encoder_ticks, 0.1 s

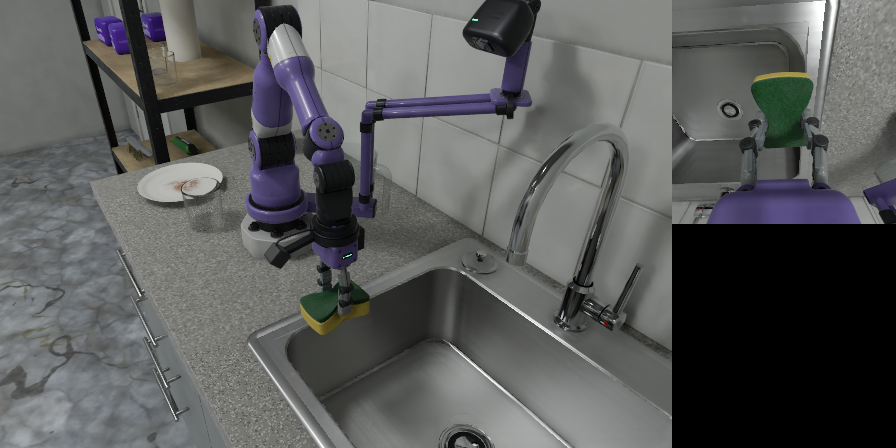R joints -35 15 117 1 49 -100, 234 163 980, 0 -1 -100, -71 -71 0, 39. Camera 810 286 1491, -82 -17 -54, -20 98 -1
1647,2214,3378,2054,2602,907,39

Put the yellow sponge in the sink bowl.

1598,2276,3284,2049,2629,960,37
